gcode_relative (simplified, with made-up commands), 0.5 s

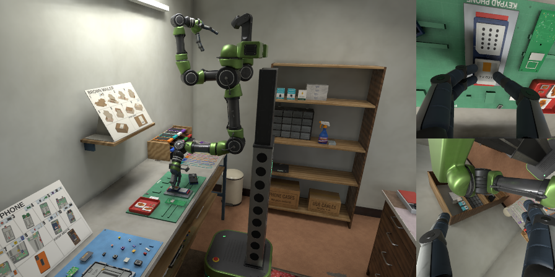R 306 -111 1762, -57 -42 -71, 50 51 -70, 126, tips 0 -75 146, 12 74 147, -12 74 147. L 387 300 914, 5 4 -100, -1 100 4, 26, tips 0 22 146, 12 -22 147, -12 -22 147. Base. Camera -202 1627 1694, 26 -91 -31, -96 -28 2

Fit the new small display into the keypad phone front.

T1 G91 G1 X0.3 Y-0.2 Z-0.1
T2 G91 G1 X0.9 Y0.5 Z-4.1 A0.0 B0.0 C0.0 S11.4
